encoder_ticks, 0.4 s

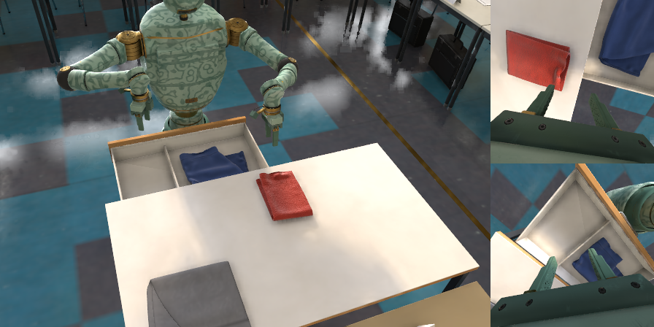R joints 95 61 -76 127 135 -123 -132, 404 -253 993, 2 0 -100, -87 50 -2, 60. L joints 86 34 -65 80 108 -119 -10, 618 225 970, 20 0 -98, -98 1 -20, 66. Torso joints 283. Base. Camera 1849 -353 2150, -67 25 -70, 32 95 4
3124,2738,1183,3491,3586,651,551,60,3024,2429,1311,2961,3272,697,1939,66,283,0,0,2048

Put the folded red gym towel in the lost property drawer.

3124,2738,1184,3491,3586,651,551,60,3012,2333,1333,2754,3177,769,1779,66,283,0,0,2048
